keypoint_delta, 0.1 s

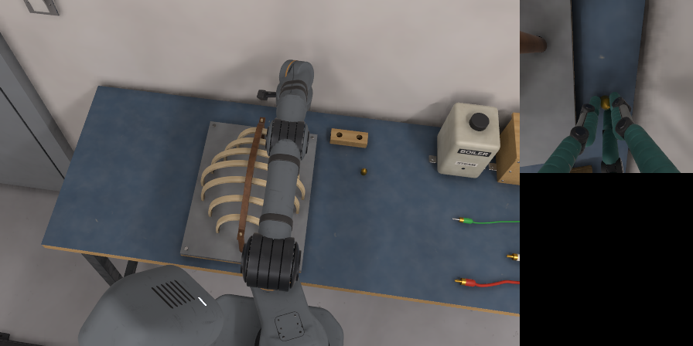R 90 1385 921, 0 98 21, -59 -17 79, 17. Base. Camera 1400, 0 88 47, 100 0 0

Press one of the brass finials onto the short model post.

R500494500490498513510504487
